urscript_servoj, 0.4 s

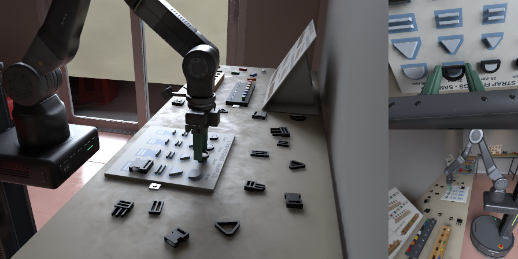R joints -3 41 89 0 49 4, 550 -41 36, 0 0 -100, 2 100 0, 40. Torso joints 395. Base. Camera 737 -823 457, -23 88 -41, 97 25 0
servoj([-0.0501, 0.7193, 1.5602, -0.0032, 0.8625, 0.0681])
rq_move(162)
set_torso([0.395])
set_base([0.000, 0.000, 0.0000])

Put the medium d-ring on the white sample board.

servoj([-0.0507, 0.7335, 1.5674, -0.0031, 0.8404, 0.0680])
rq_move(187)
